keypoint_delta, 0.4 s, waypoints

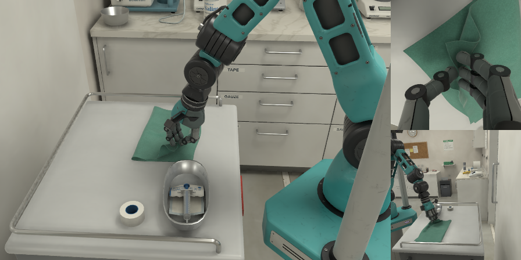R -38 583 797, -26 96 15, -82 -30 49, 0, tips 0 -5 120, 19 8 123, 0 8 122, -19 8 123. Camera 1533, 0 57 82, 100 0 0

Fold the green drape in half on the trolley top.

R539510499456487498455480488t500503499i500500500m500495498r500500500
